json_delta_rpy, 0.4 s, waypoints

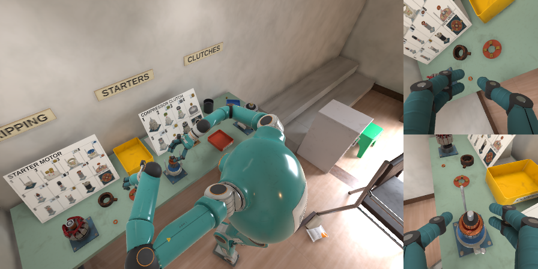R 445 81 183, 40 65 -65, 86 -51 2, 55, tips 0 -37 145, 12 36 147, -12 36 147. L 444 353 241, 55 16 -82, -61 -59 -52, 19, tips 0 19 145, 12 -17 146, -12 -17 146. Base. Camera -79 554 1087, 39 -56 -73, -82 -58 0

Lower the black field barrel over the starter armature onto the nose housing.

{"right": {"position": {"x": -1.6, "y": -58.1, "z": 45.1}, "rotation": {"roll": -4.3, "pitch": 4.2, "yaw": -11.2}, "grip": 0.77, "thumb": {"thumb_x": 0.0, "thumb_y": -20.6, "thumb_z": 0.1}, "index": {"index_x": 0.0, "index_y": 20.0, "index_z": 0.1}, "middle": {"middle_x": 0.0, "middle_y": 20.8, "middle_z": 0.1}}, "left": {"position": {"x": -0.1, "y": 0.0, "z": 0.1}, "thumb": {"thumb_x": 0.0, "thumb_y": -0.4, "thumb_z": -0.1}, "index": {"index_x": 0.0, "index_y": 0.1, "index_z": 0.0}, "middle": {"middle_x": 0.0, "middle_y": 0.3, "middle_z": -0.1}}, "base": {"forward": 0.0, "left": -0.1, "turn_left": 0.0}}
